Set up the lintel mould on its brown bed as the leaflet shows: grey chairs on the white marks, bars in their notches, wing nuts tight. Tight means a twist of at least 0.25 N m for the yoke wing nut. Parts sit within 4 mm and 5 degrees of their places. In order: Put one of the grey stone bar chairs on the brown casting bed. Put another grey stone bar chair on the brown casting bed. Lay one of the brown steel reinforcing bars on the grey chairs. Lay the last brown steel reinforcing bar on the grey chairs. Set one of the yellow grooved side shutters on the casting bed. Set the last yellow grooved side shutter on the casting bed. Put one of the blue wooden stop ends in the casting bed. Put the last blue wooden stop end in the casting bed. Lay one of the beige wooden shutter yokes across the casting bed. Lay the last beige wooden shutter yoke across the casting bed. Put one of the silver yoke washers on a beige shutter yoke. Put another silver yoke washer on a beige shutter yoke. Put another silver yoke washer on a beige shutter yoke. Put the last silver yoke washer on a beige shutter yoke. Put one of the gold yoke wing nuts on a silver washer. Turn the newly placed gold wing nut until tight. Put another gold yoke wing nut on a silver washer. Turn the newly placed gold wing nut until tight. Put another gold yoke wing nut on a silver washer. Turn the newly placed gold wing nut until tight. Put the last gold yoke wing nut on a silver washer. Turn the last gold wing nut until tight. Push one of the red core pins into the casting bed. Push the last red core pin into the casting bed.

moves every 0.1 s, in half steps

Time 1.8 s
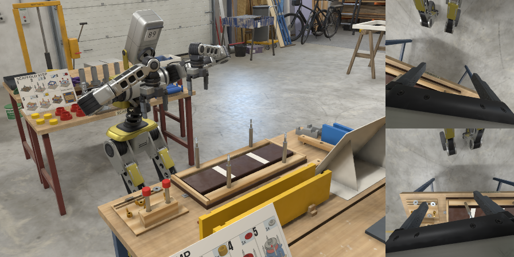C523 R455632612500600500567500574110e396607584 L503632686500600500567500574110e538598745

hold
R500496500 L500496500
R500482500e500482500 L500482500e500482500
R500466500e500464500 L500466500e500464500
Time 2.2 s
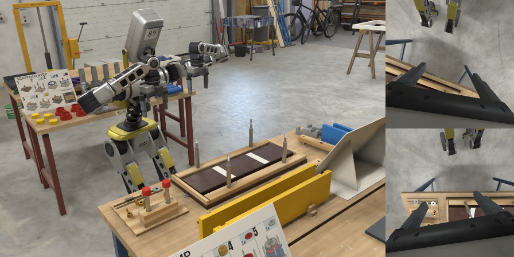C523 R455629612500600500567500574110e396605584 L503629685500600500567500574110e537596745

R500454500e500454500 L500454500e500454500
R500448500e502452500 L500448500e500454498
R500446500e502452500 L500446500e498452498
R500454500e500456500 L500454500e500456500
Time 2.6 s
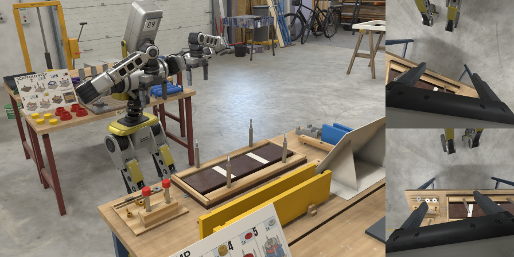C523 R455619612500600500567500574110e396595584 L503619686500600500567500574110e537586745

R500458500e500458500 L500458500e500458500
R500462500e500460500 L500462500e500460500
R500470500e498464498 L500472500e502464502
Re496480498 L500486500e502478502
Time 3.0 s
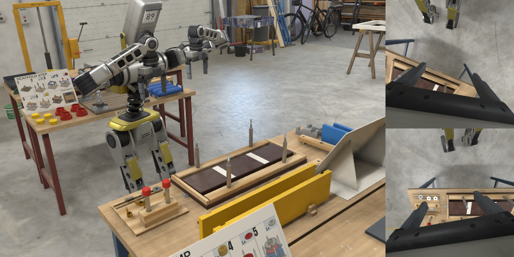C523 R455610613500600500567500574110e396586584 L503611686500600500567500574110e538577745

R500498500
hold
hold
hold
hold
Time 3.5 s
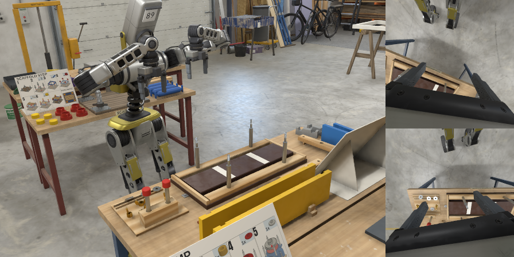C523 R455611613500600500567500574110e396586584 L503611686500600500567500574110e538577745

B505500507
B516500520
B528501535
L506502498 B539502549
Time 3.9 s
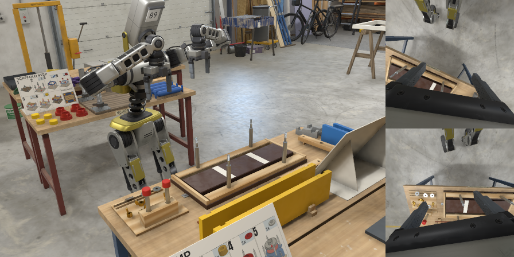C523 R464611611500600500563500578110e407586579 L508610686500600500563500578110e540577748

R506502500 B547503560
L502500502 B553503567
B555503571
B555503571
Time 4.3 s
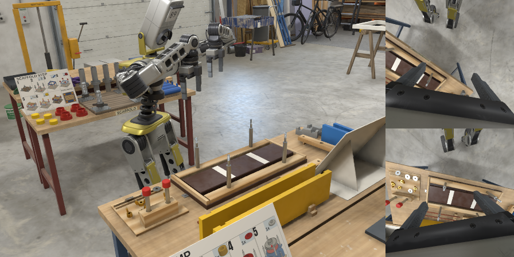C523 R500611608500600500547500588110e450586566 L528611691500600500546500589110e547577757

B553504568
L498500502 B548503561
B540502551
B529501539
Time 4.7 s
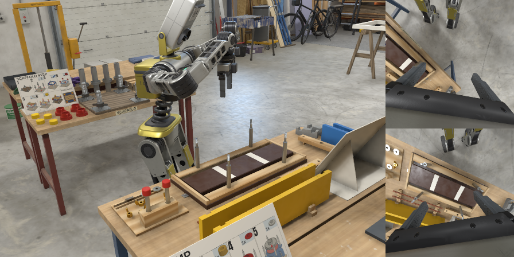C523 R535611612499600500530500596110e492586561 L547611699500600500529500596110e553577767

B518501524
R496498500 B507500508
R496498498 L498498498 B505500493
B509500478
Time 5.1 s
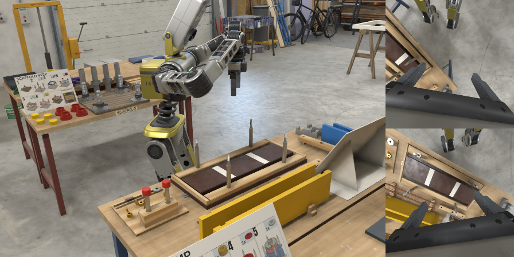C523 R541611613500600500526500597110e502586561 L551610700500600499526500597110e555577769

B518500464
R504502498 B525499452
L502502498 B531498442
R498500498 L500500496 B535498434
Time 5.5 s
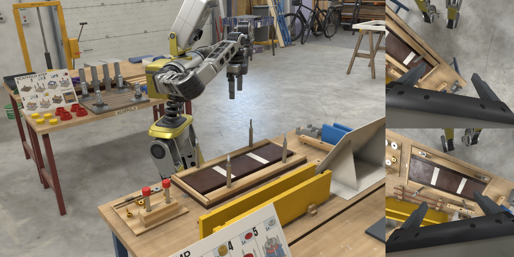C523 R541611601500600500539500592110e494586554 L562611685500600500539500592110e575577753

R498500498 B537498429
B538497426
L500500500 B538497426
B537497428
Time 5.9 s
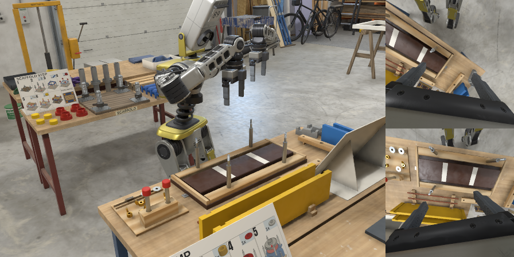C523 R536611580500600500558500581110e480586545 L575611658500600500558500581110e603576721

B533498434
B529499443
B524499454
B517499466
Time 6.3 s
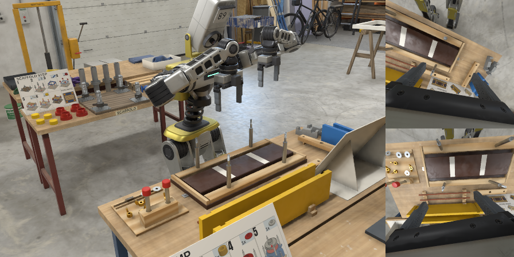C523 R530611565500600500571500570110e469586541 L582611635500600500571500570110e620576692

L500500502 B510500479
hold
R502498504
hold
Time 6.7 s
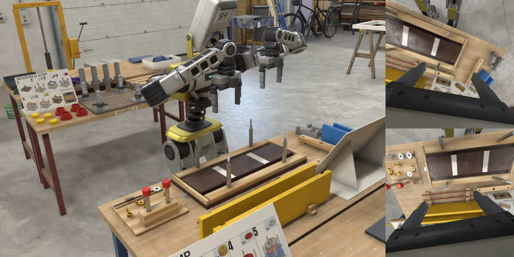C523 R528611563500600500574500567110e466586540 L583611631500600500574500567110e623577686

L500500500
hold
hold
R484510494500506500500e474496502 L510512508500486500500
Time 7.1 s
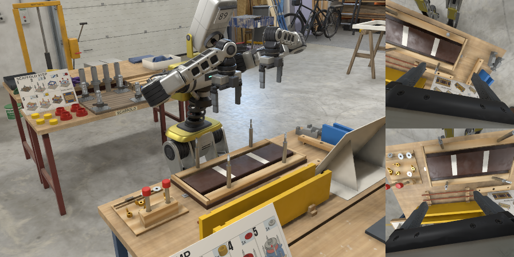C523 R528611563500600500574500567110e466586540 L583611631500600500574500567110e623577687

R462524487500514500460e440498505 L520524516500468500460
R434540475500522500460e406502513 L532540528500448500460
R412554467500530500460e384522522 L544552537500432500460
R397564461500534500500e372540534 L555564545500418500472
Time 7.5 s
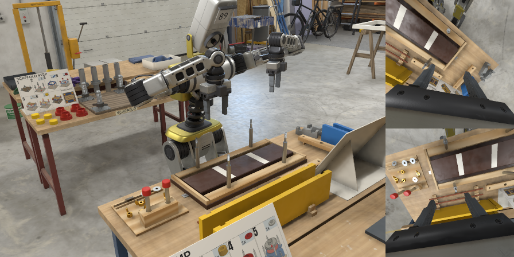C523 R518617559500600500582500558069e448587543 L588617635500600500552500586070e624582697

R391568459500536500500e371542550 L561570551500410500500
R389570459500538500500e375542564 L561574553500406500500
R389568459500538500500 L561574553502406498500
R393566461500536502500 L561572553502406498500
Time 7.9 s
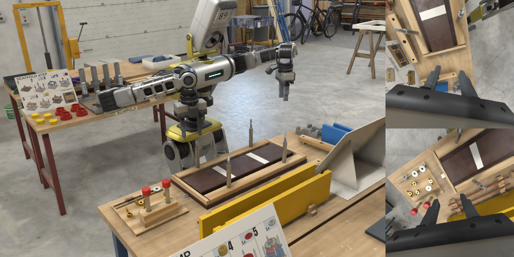C523 R491634549501600500596499530050e421596557 L603635647500600500478500598044e621591716

R402560463500534502500 L563572553500406500500
R424546473500526502500 L563574555500404500500
R450530481498518500500 L563574555500404498500
R476514490 L563572555500406498500
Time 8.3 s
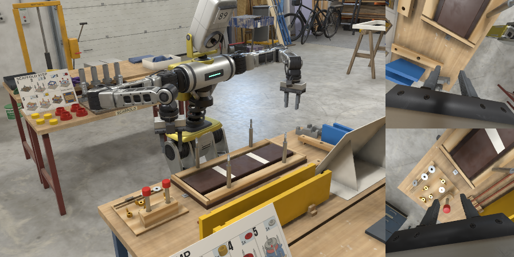C523 R475644543500600500599500510050e408598571 L616651659500600500419500559044e613598731

L561572555500406500500
R500500500 L561572555500406500500
L561572555500406498500
L559574557502406498500
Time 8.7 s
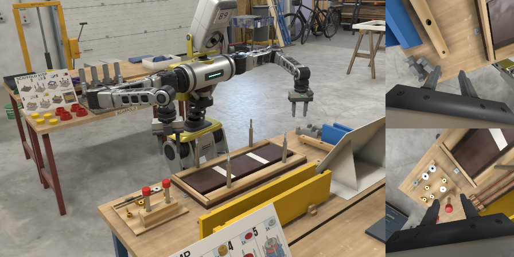C523 R474645543500600500600500509050e408598572 L630666671500600500400500492044e607599738

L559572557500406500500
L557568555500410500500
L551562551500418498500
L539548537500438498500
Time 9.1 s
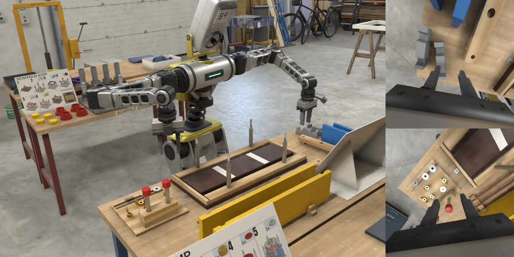C523 R474645543500600500600500509050e408598572 L642681683499600500427500432044e606599739

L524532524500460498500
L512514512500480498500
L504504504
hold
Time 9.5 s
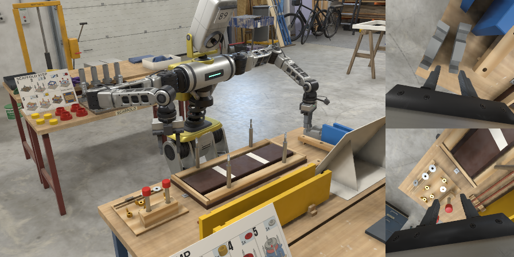C523 R474645543500600500600500509050e408598572 L645686686500600500441500419044e607599739

hold
hold
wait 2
L510500488500498500500
L520500476
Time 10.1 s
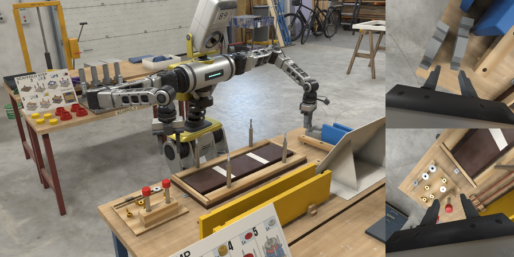C523 R474645543500600500600500509050e408598572 L645686686500600500441500419044e608600738

L532498464500498502500
L539498455500496500500
L537498459
L526500472500498500500
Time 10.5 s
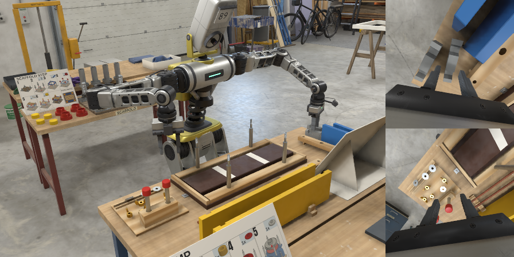C523 R474645543500600500600500509050e408598572 L653685677500600500443500418044e614602730

L514500486
hold
hold
hold
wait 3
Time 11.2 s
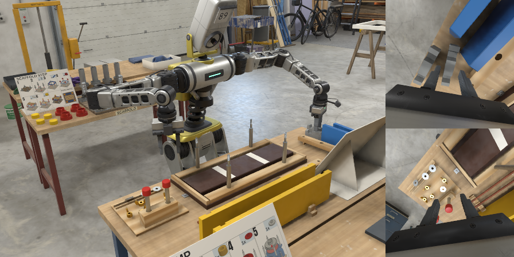C523 R474645543500600500600500509050e408598572 L655685675500600500443500418044e615602728

L500514502
L500528502498500498500
L500544500
L502548500
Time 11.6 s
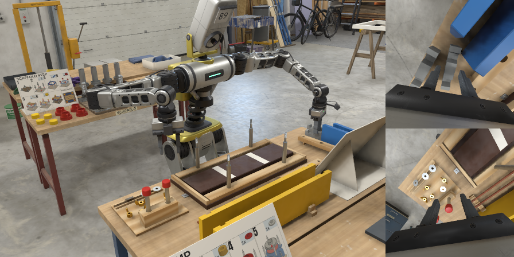C523 R474645543500600500600500509050e408598572 L655689675501600499443500418044e616603727

L500540500
L500526500
L500514500
hold
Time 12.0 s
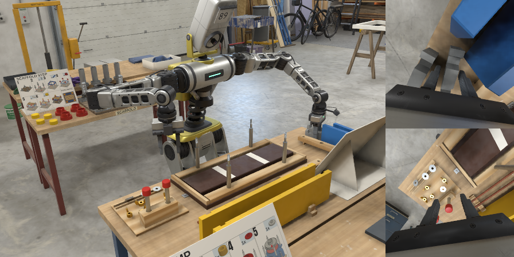C523 R474645543500600500600500509050e408598572 L655697675501600499443500418044e617605724

hold
hold
L500500500500500500460
L500500500500500500460
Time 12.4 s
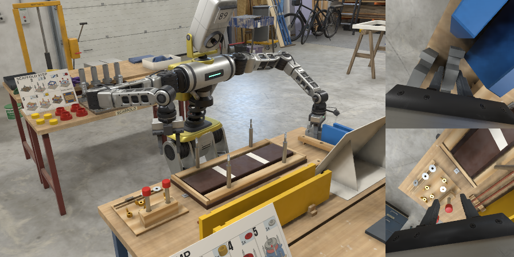C523 R474645543500600500600500509050e408598572 L655697675501600499443499418023e617605724

L500500500500500500470
hold
L500490500
L500474500
L500448500
